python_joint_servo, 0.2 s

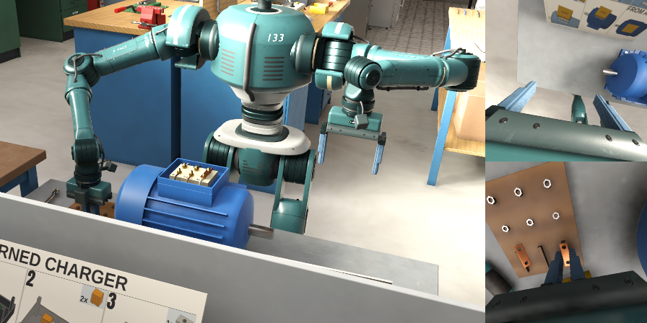R joints 53 60 -85 93 -111 65 38, 417 -340 31, 0 0 -100, 1 100 0, 13. L joints 108 73 -99 119 -81 94 -134, 378 316 325, 0 -1 -100, 0 -100 1, 110. Torso joints 459. Base. Camera 1507 409 850, -86 -26 -44, -31 95 5
right.servo_j([0.930, 1.042, -1.475, 1.623, -1.938, 1.135, 0.656])
right.gripper.move(0.013)
left.servo_j([1.891, 1.269, -1.734, 2.074, -1.413, 1.644, -2.338])
left.gripper.move(0.110)
torso.move(0.459)
base.move(0.000, 0.000, 0.000)

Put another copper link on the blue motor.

right.servo_j([0.961, 1.076, -1.457, 1.680, -1.919, 1.185, 0.665])
right.gripper.move(0.010)
